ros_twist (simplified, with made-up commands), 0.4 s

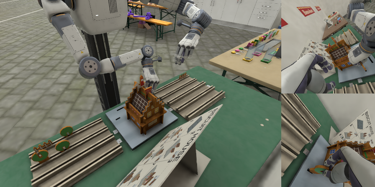R 394 68 91, 1 -32 -95, 100 -8 3, 0, tips 15 38 125, 24 52 126, 6 55 125, -11 43 56, -22 42 50. L 477 199 274, 6 -22 -97, -26 94 -23, 31, tips 15 -24 124, 24 -70 125, 7 -70 125, -10 -40 66, -21 -39 60. Base. Camera 914 -356 618, -64 44 -63, 59 81 -4

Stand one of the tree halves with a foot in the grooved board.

right_twist: {linear: {x: 0.001, y: 0.000, z: -0.019}, angular: {x: 0.01, y: -0.03, z: -0.09}}
right_gripper: {position: 0.000}
right_thumb: {thumb_x: 0.000, thumb_y: 0.000, thumb_z: 0.000}
right_index: {index_x: 0.000, index_y: 0.000, index_z: 0.000}
right_middle: {middle_x: 0.000, middle_y: 0.000, middle_z: 0.000}
right_ring: {ring_x: 0.000, ring_y: 0.000, ring_z: 0.000}
right_little: {little_x: 0.000, little_y: 0.000, little_z: 0.000}
left_twist: {linear: {x: 0.000, y: 0.000, z: 0.000}, angular: {x: 0.00, y: 0.00, z: 0.00}}
left_gripper: {position: 0.031}
left_thumb: {thumb_x: 0.000, thumb_y: 0.000, thumb_z: 0.000}
left_index: {index_x: 0.000, index_y: 0.000, index_z: 0.000}
left_middle: {middle_x: 0.000, middle_y: 0.000, middle_z: 0.000}
left_ring: {ring_x: 0.000, ring_y: 0.000, ring_z: 0.000}
left_little: {little_x: 0.000, little_y: 0.000, little_z: 0.000}
cmd_vel: {linear: {x: 0.000, y: 0.000}, angular: {z: 0.000}}
